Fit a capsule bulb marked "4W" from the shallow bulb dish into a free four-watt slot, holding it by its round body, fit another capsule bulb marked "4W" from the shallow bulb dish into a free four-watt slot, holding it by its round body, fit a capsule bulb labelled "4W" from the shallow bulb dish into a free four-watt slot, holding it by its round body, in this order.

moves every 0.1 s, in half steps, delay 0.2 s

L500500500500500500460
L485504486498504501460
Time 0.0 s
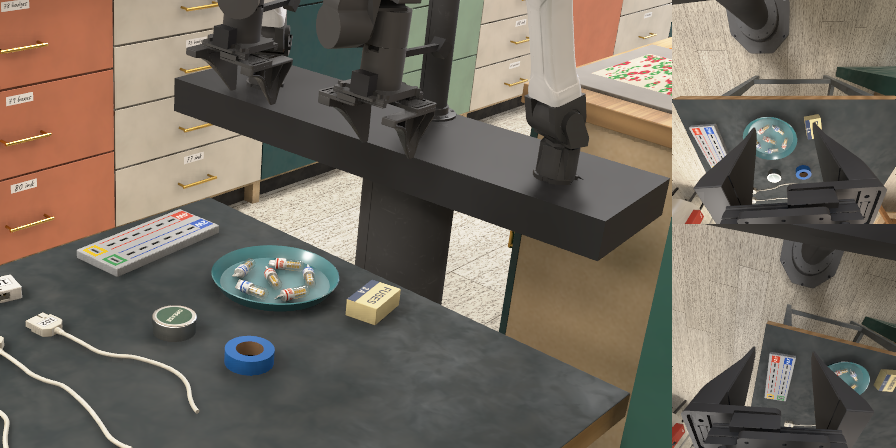C524 R475627647501600499579499439075 L525627598500600501579501439075

L466512465494510502467
L439524440489518502500
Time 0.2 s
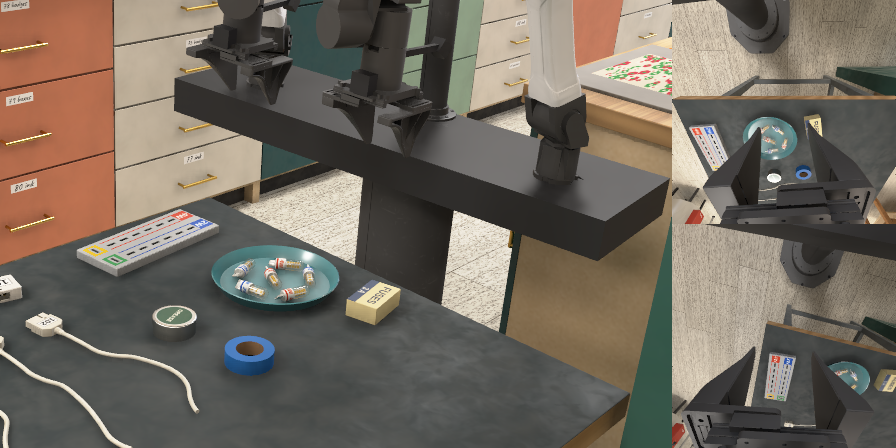C524 R475627647501600499579499439075 L525627598500600501579501439051

L422538420487522502500
L416552412486524500500
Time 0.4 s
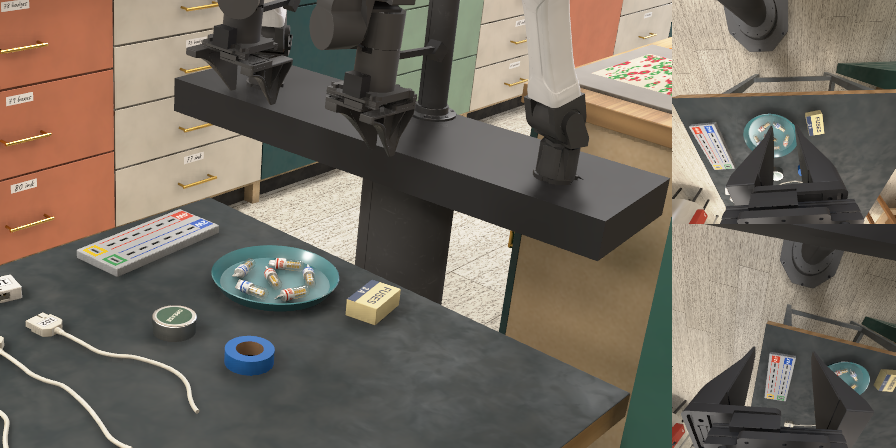C524 R475627647501600499579499439075 L520628593499600498576500435029

L418566408484526501500
L424578409483526500500
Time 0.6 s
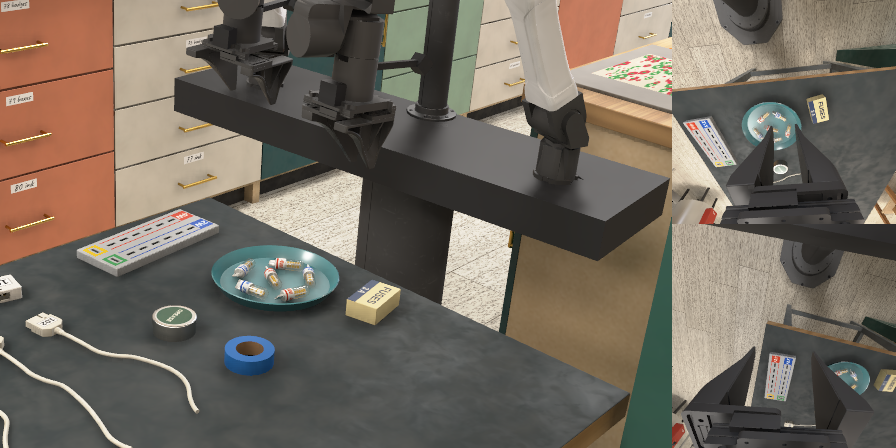C524 R475627647501600499579499439075 L514631588498600495572498431029

L431588414484524498500
L444594425486520497500
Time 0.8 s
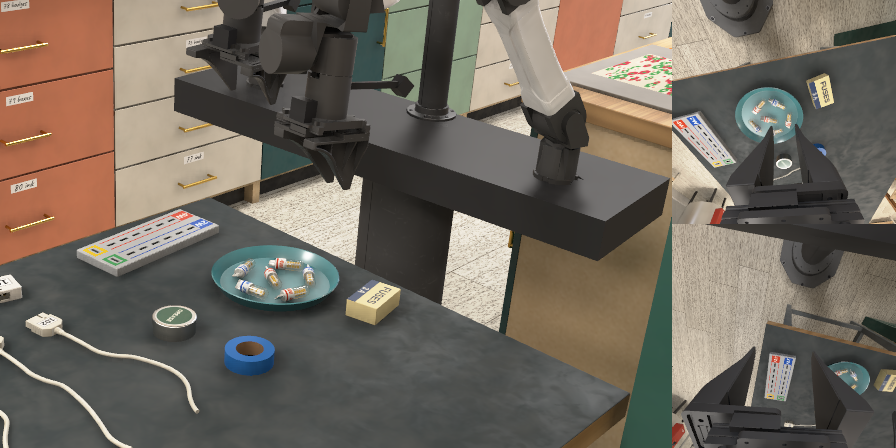C524 R475627647501600499579499439075 L506637580497599490566494425029

L459596436489516498500
L475588452492512498500
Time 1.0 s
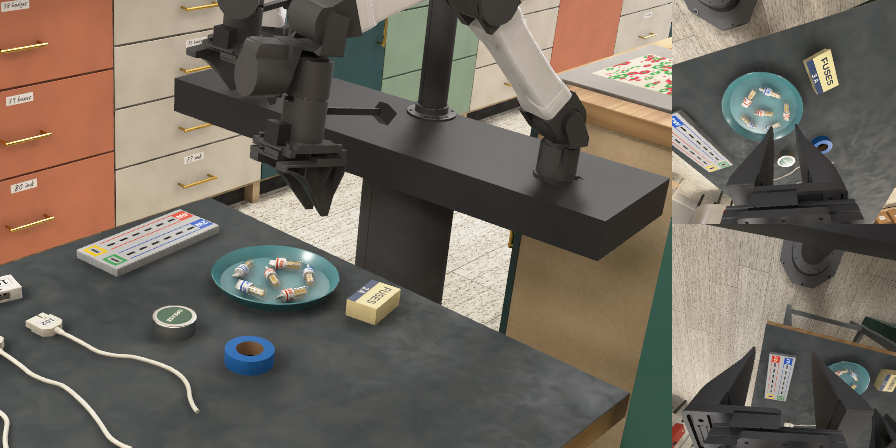C524 R475627647501600499579499439075 L500644573497599486560491421029

L487576467494508499500
L495554482
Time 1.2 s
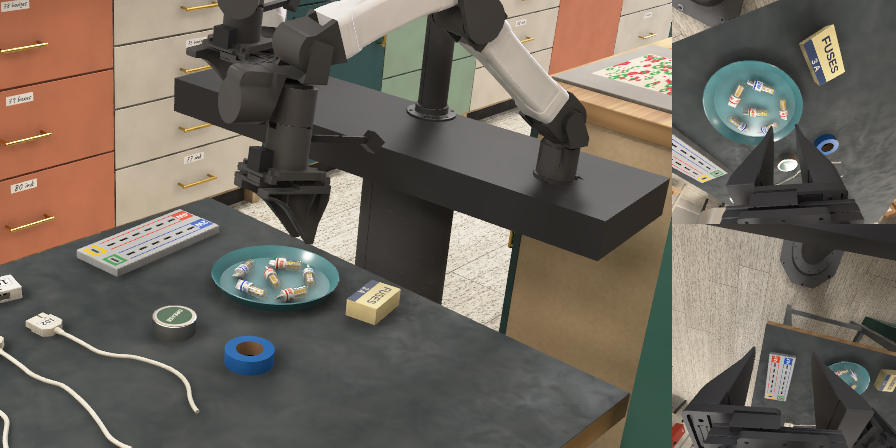C524 R475627647501600499579499439075 L497652568497599483556488418029

L499534488
L505522494
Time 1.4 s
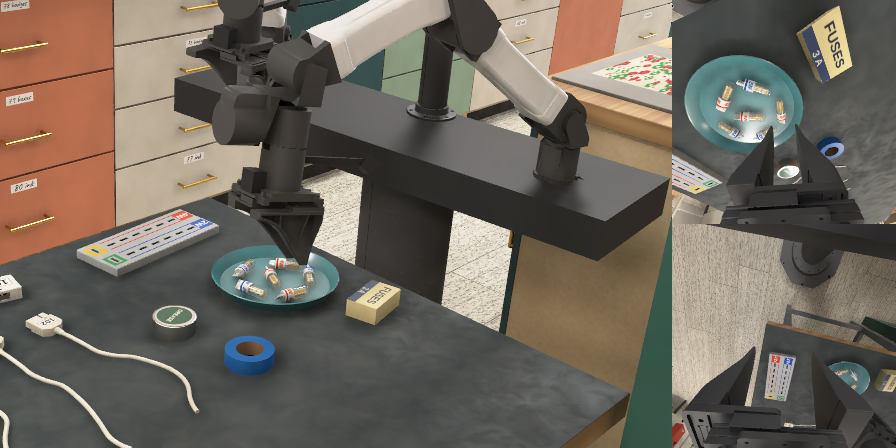C524 R475627647501600499579499439075 L495657566496598482554487417029

hold
hold
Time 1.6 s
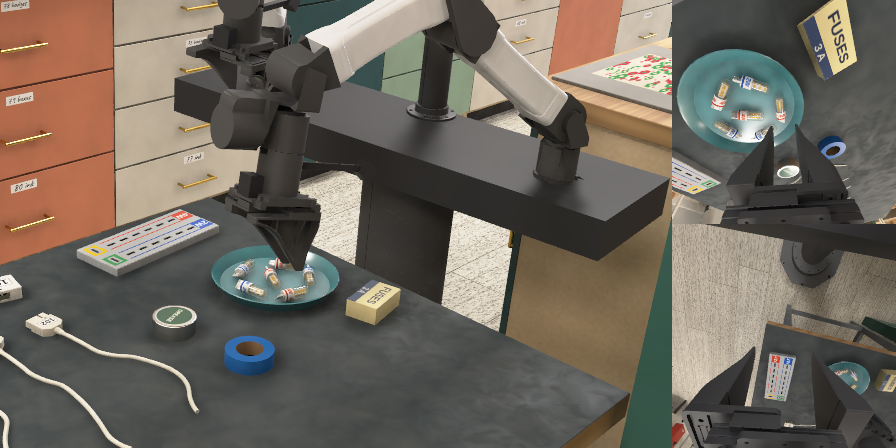C524 R475627647501600499579499439075 L495658565495598481554487417029

L503528498500502493500
L494538499498504494500
L492544496497506495500
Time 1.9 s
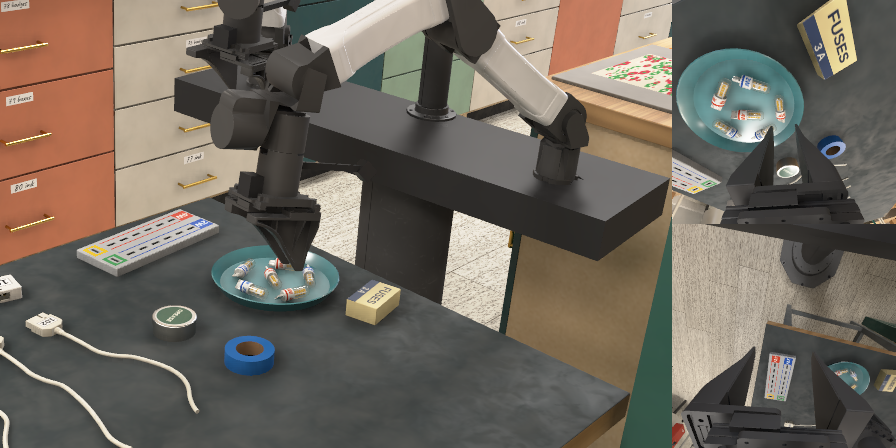C524 R475627647501600499579499439075 L495658565495598481554487417029

L491542497
L489540498
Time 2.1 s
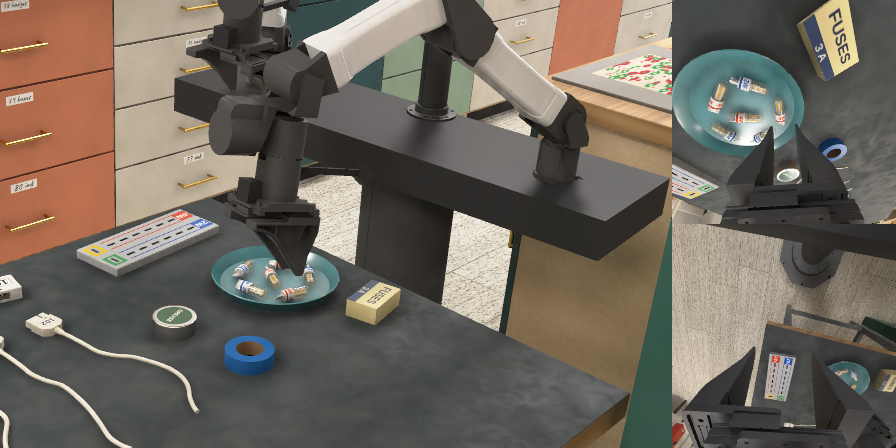C524 R475627647501600499579499439075 L494661565497598481553486417029

L490540500499504498500
L494538502
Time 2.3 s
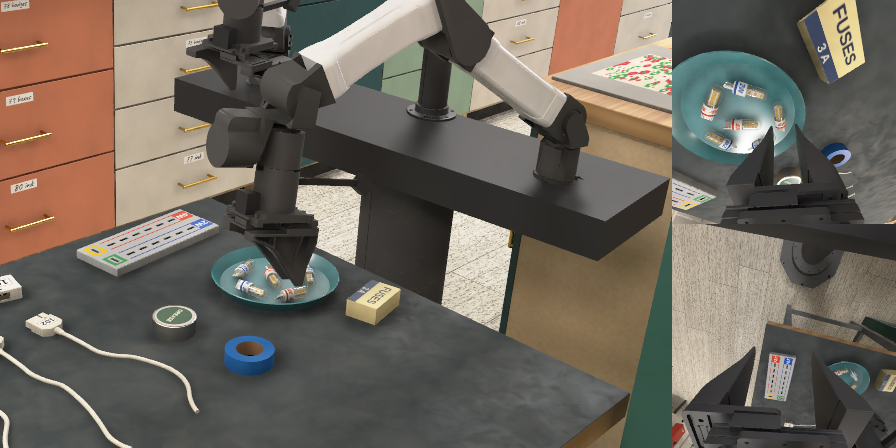C524 R475627647501600499579499439075 L494664565497598481552485416029

L496534505
hold
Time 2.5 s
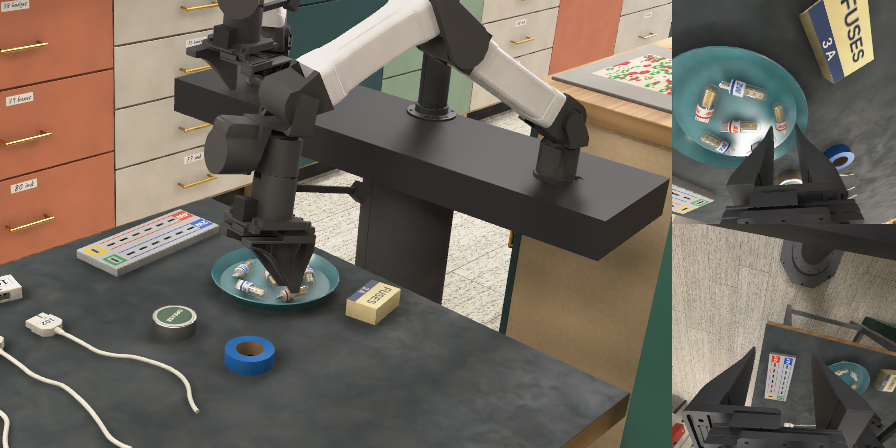C524 R475627647501600499579499439075 L493667564497598480552485416029

L499518503
hold
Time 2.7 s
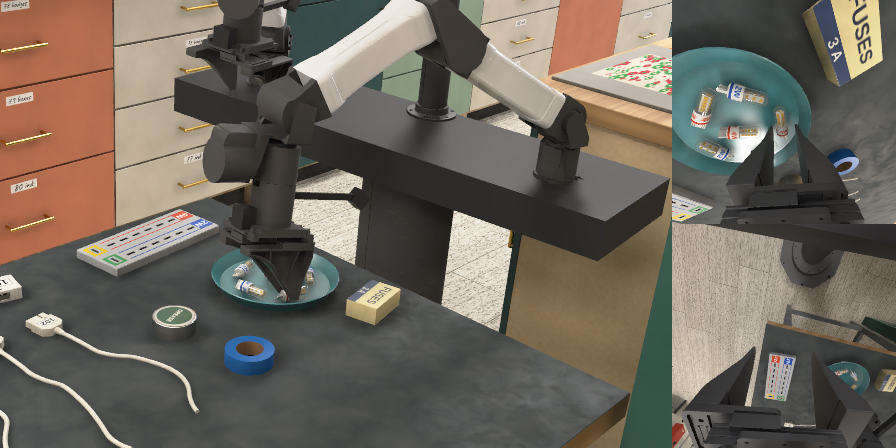C524 R475627647501600499579499439075 L493669565497598481552485416029

hold
L503516505499502496482
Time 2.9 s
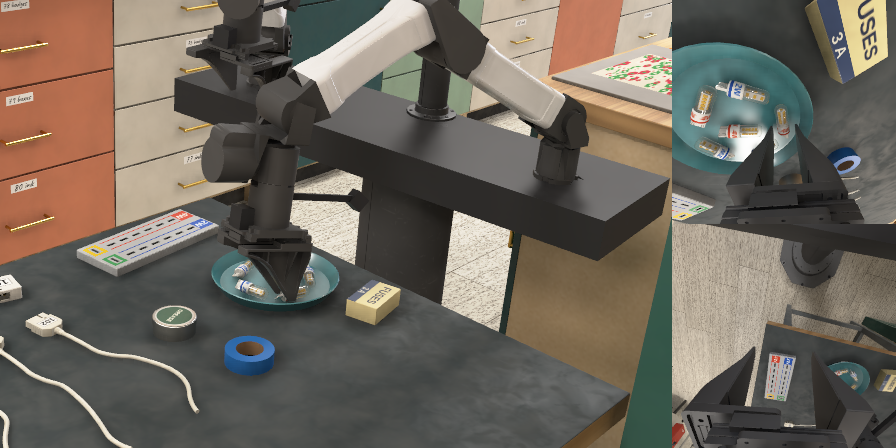C524 R475627647501600499579499439075 L493669564496598480552485416029

hold
hold
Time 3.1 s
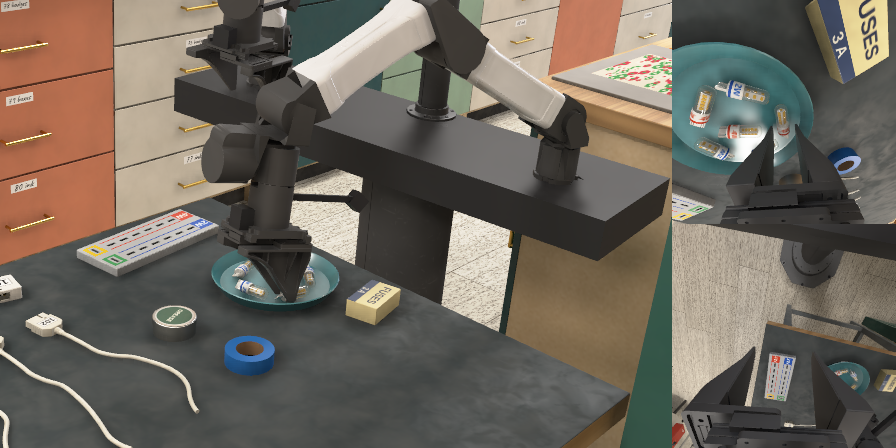C524 R475627647501600499579499439075 L493669564496598480552485416029

hold
hold
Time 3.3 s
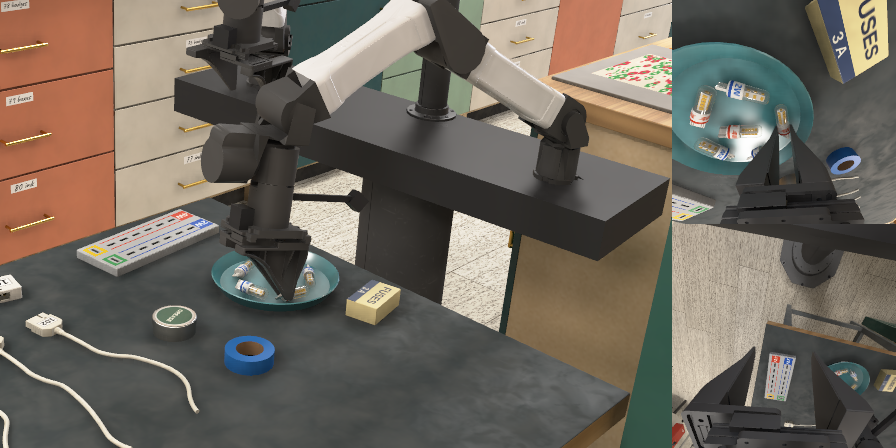C524 R475627647501600499579499439075 L492669564497598480552484416015

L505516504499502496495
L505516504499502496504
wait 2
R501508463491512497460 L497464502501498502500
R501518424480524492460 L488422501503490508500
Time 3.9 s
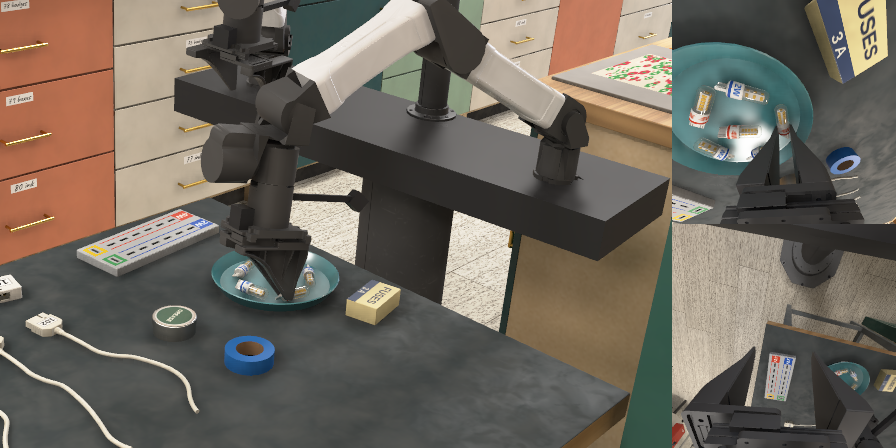C524 R475627647501600499579499439075 L493669564497598479552484416015

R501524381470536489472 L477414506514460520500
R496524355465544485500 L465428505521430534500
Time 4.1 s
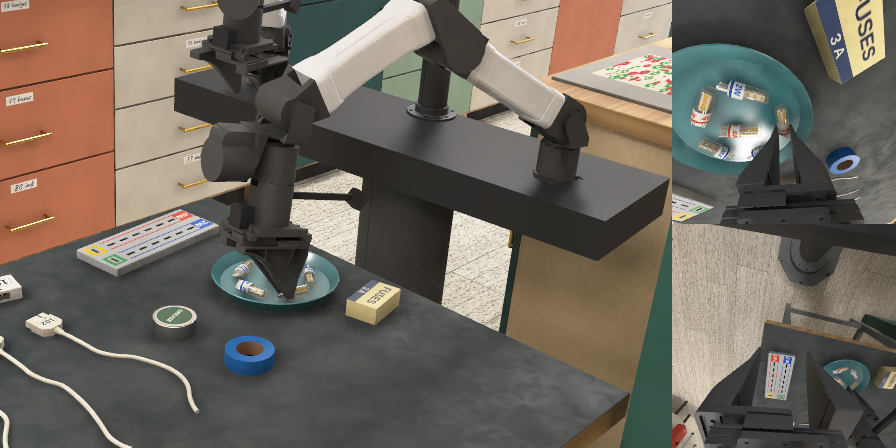C524 R475627644502600496577496436049 L493668564498598480553485416015

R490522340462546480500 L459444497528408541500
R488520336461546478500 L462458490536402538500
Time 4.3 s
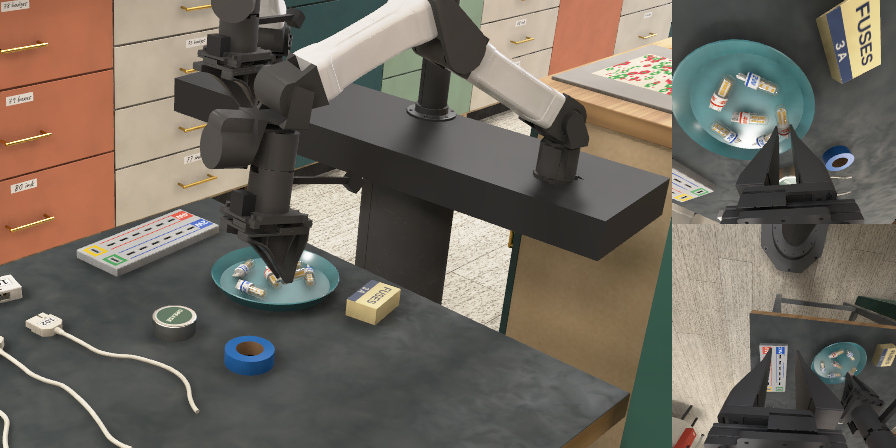C524 R476630633504599487569487429032 L492663567496599486564492424015

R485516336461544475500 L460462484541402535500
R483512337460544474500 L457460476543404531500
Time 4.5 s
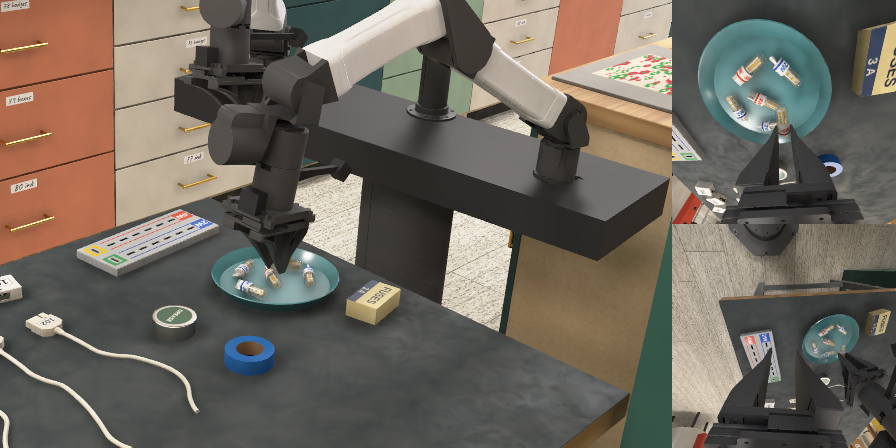C524 R475632619508596474557474422032 L489661567488599494584507447016

R478510336461542471500 L456462472547404526500
R477510342461540468500 L460464467550406524500
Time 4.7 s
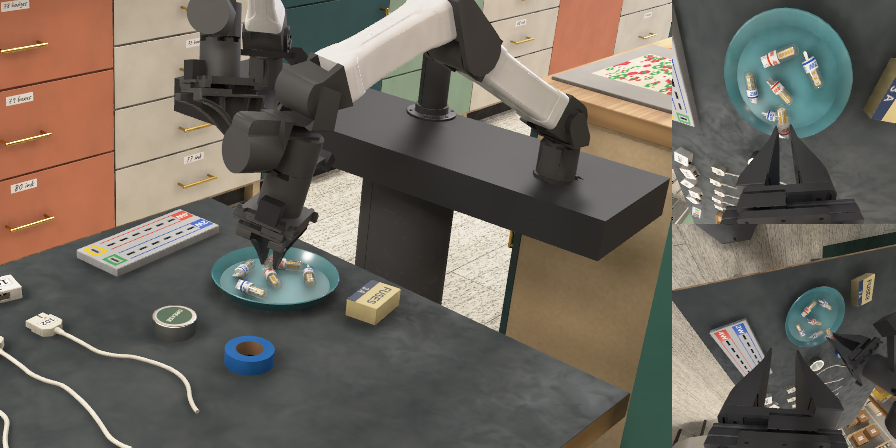C524 R474633600511590458540457419032 L485658566477597505596524485015

R482512353464534469500 L470476463554412519500
R490518371471528471500 L480486460553420514500
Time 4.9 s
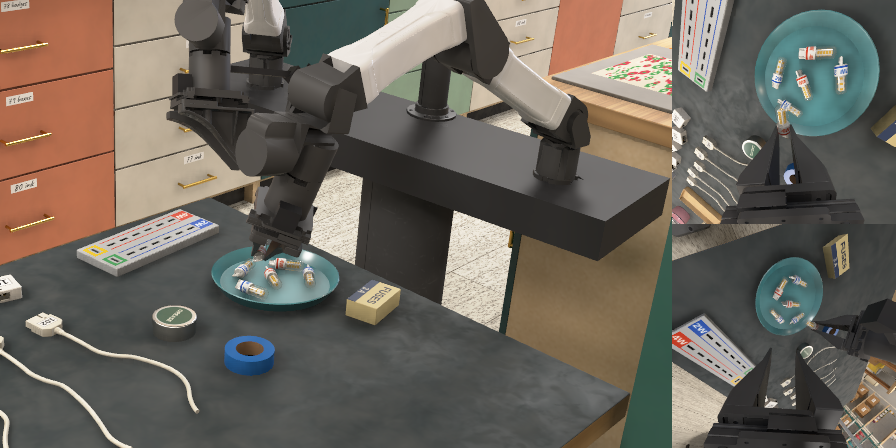C524 R472633589512585448528447420032 L482654564469595509595530511015

R499524399478518479500 L487492463547436509500
R504530427485512486500 L493500468541450506500
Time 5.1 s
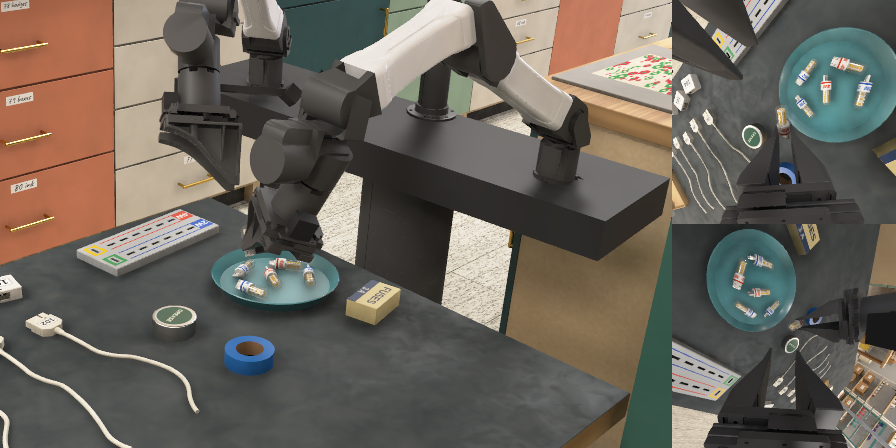C524 R471634574515575436512434426032 L478650560458589516582530548015

R503524459 L496508481527470504500
R505514479
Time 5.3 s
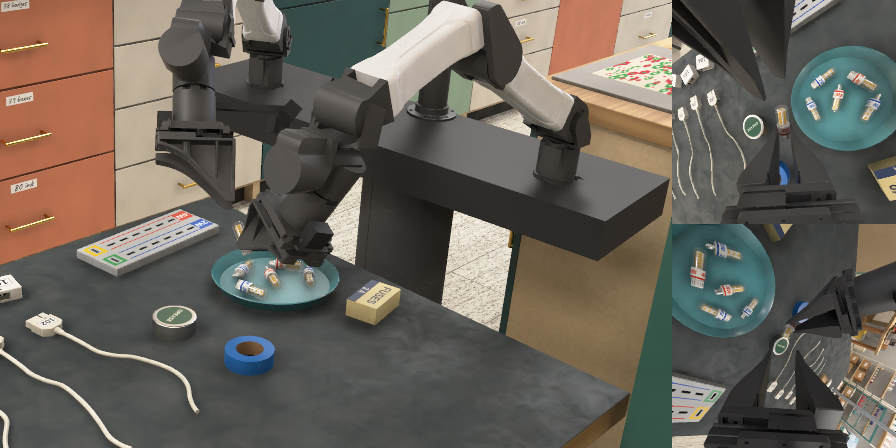C524 R471636568515572432507431428032 L478649557454587519575527561015

hold
hold
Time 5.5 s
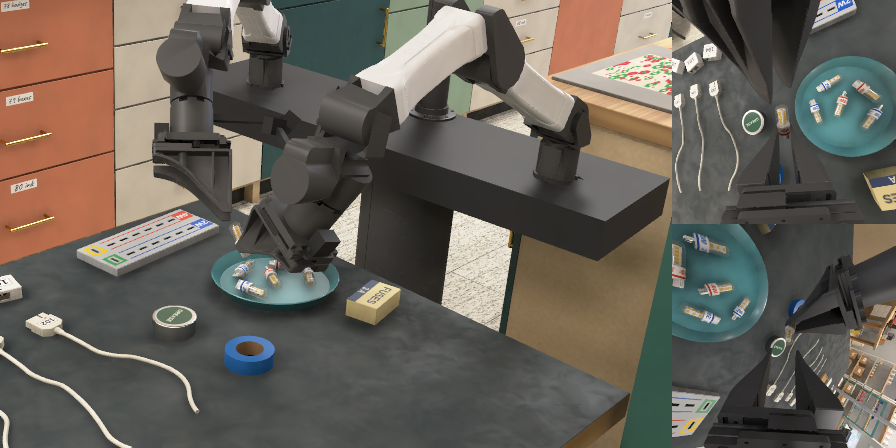C524 R471638565515570430504429429032 L477649556451585521569523569015

R514520493494498495500
R523532487489496491500
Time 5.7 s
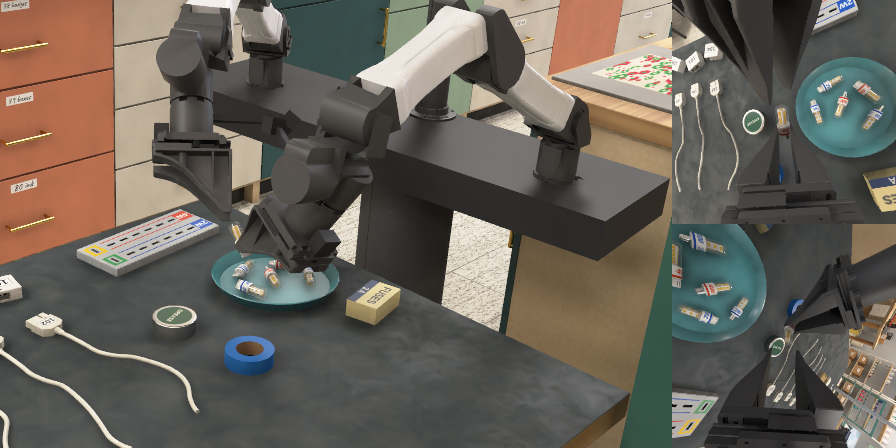C524 R471637565515570430504429430032 L477649556451585521569522569015

R527540489489496491500
R526536492493498493500
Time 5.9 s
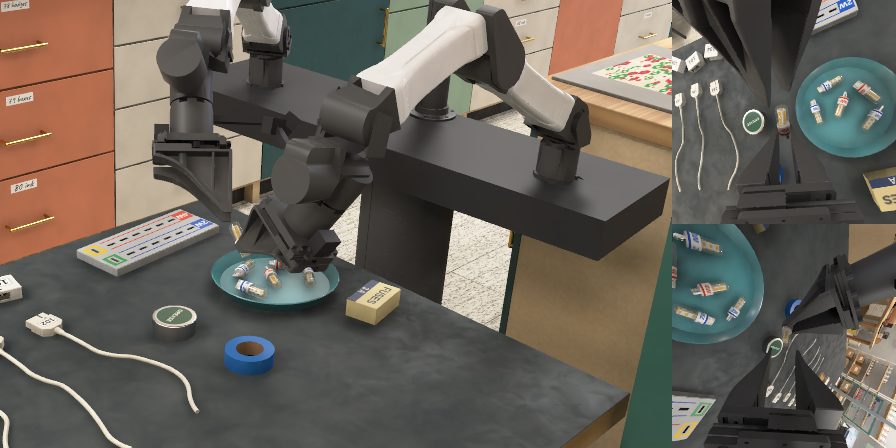C524 R472638563516567428503427432032 L477649556451585521569523569015

R522532490495498496500
R519532489498498497500
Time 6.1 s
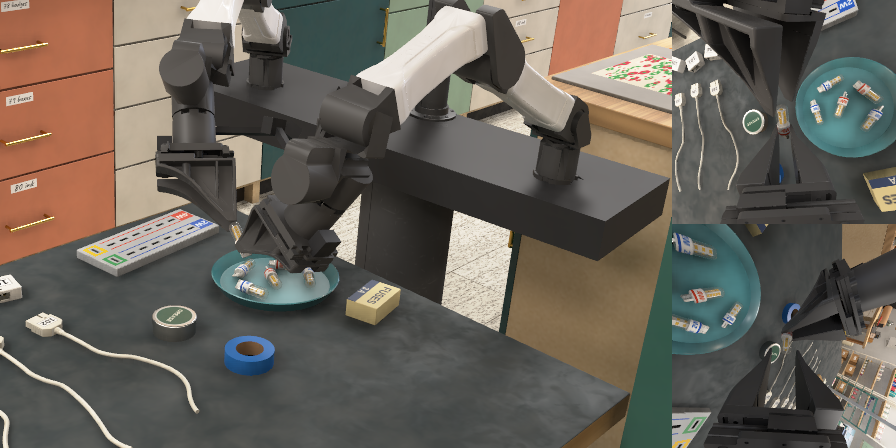C524 R474640562518564425503424435032 L477649556451585521569522569015

R514532493
R513528494
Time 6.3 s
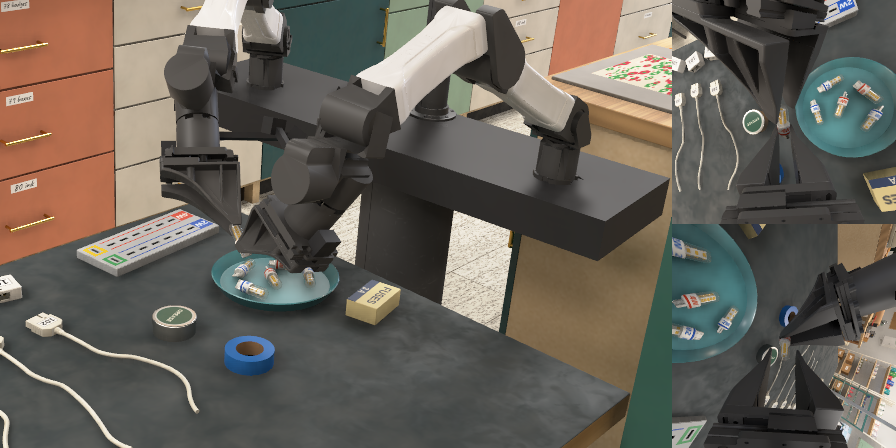C524 R475641561519562424503422437032 L477649556451585521569522569015

hold
R508510494501500497478
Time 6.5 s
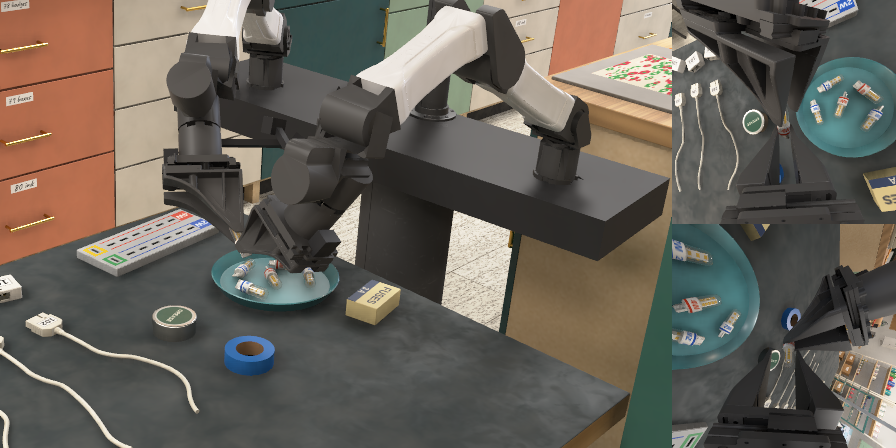C524 R476643561519563424502423437032 L477649556451585521569522569015

hold
hold
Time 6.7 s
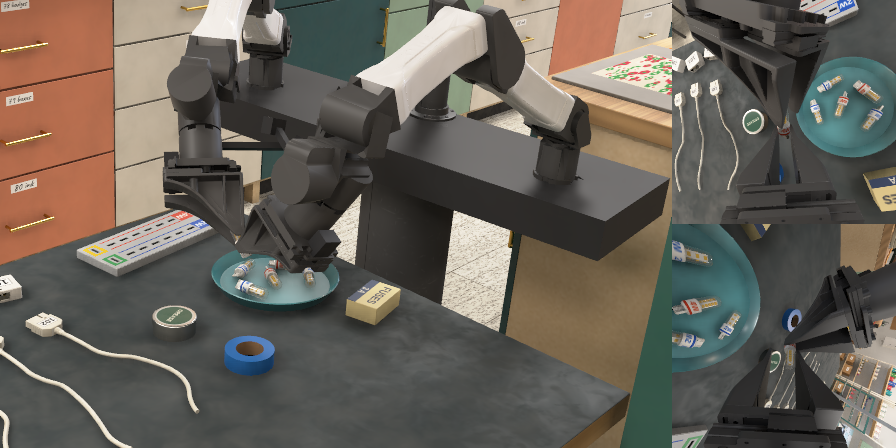C524 R476643561519563424502423437032 L477649556451585521569522569015

hold
hold
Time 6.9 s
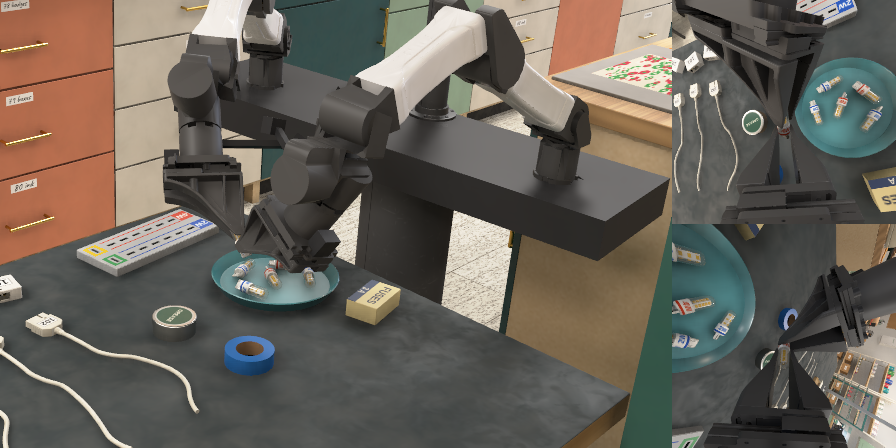C524 R476642560519561423501422438015 L477649556451585521569522569015

R508520504503498498494
hold
R508522504
hold
L501510497503498501519
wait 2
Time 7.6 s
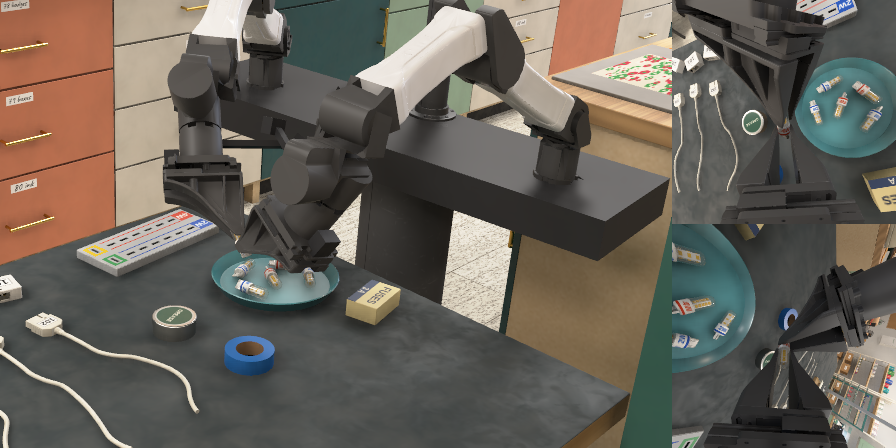C524 R476642560519561423501422438015 L477649556451585521569522569015

hold
L501508497
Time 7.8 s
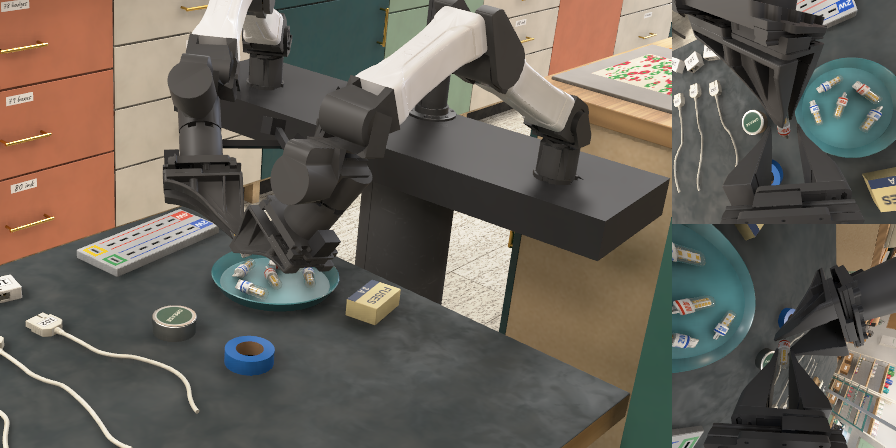C524 R476642560519561423501422438015 L477649556451585521569522569034

L499496496501500502500
L503484493498502504500
L518470490493508505500
R503518508504498499500 L533462492488520503500
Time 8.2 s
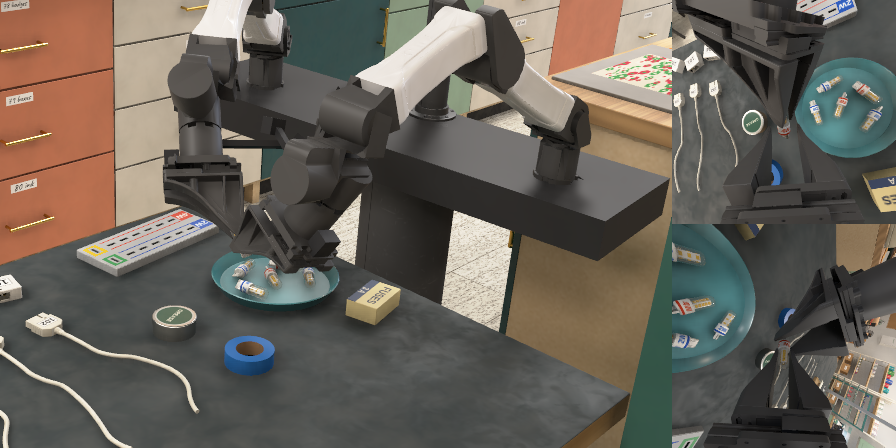C524 R476642560519561423501422438015 L477649556452585521569522569034

R482504520506496508500 L537462511475546505500
R458492538509492520500 L527466532459570511500
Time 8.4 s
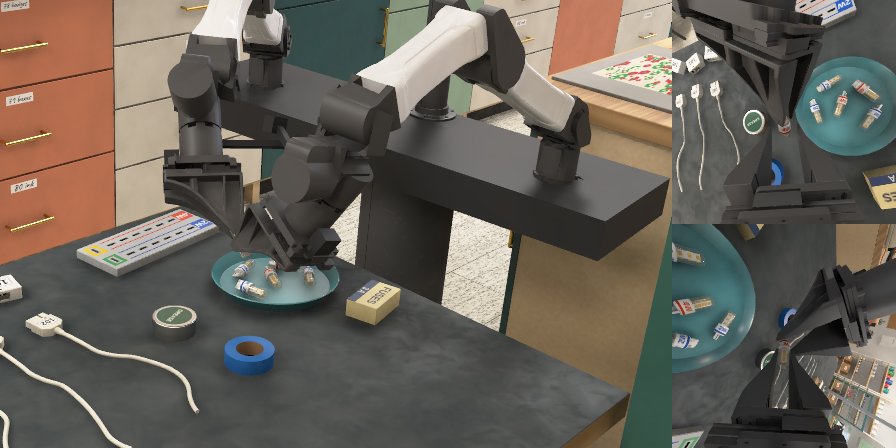C524 R476642560519561423501422438015 L478648555451585521570523568034

R420492560520486540500 L523478545451586514500
R388486569527478561500 L524494554452594511500
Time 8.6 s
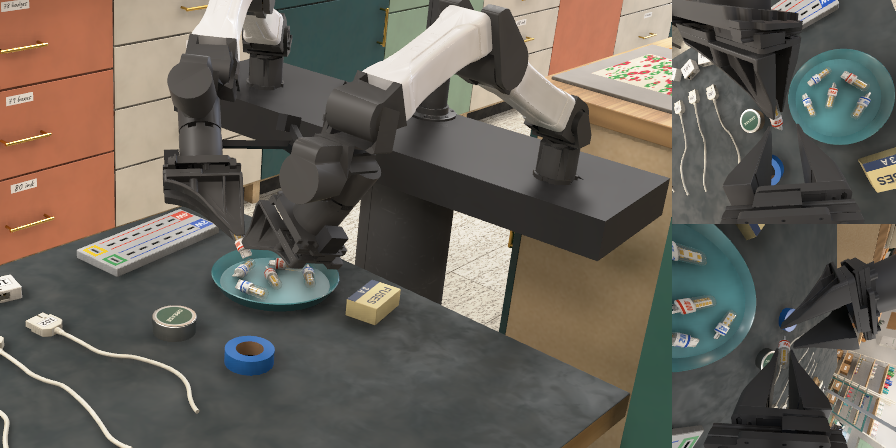C524 R475642560519562424503422438015 L482647557454586523578526557034

R372482575534466571500 L523502555455598509500
R373474577535458573500 L523504552457598508500
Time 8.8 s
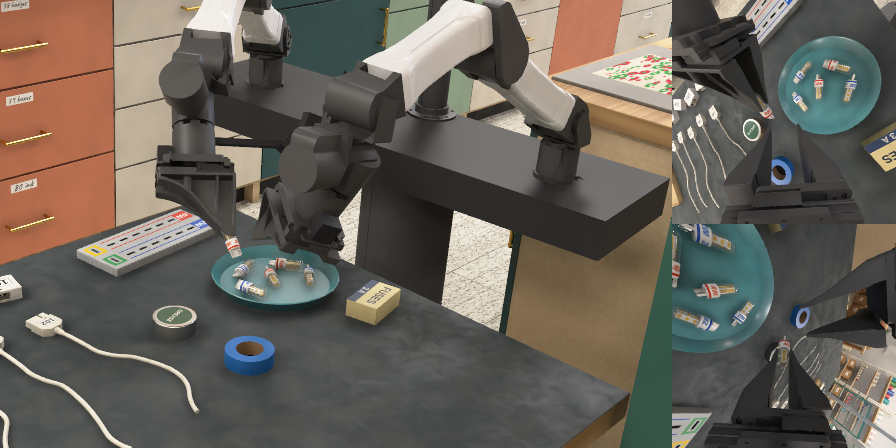C524 R469645566515569429514427433015 L484646560456587522588537530034

R384492586541454564500 L526504545458598507500
R396526603550452556500 L526502538461600507500
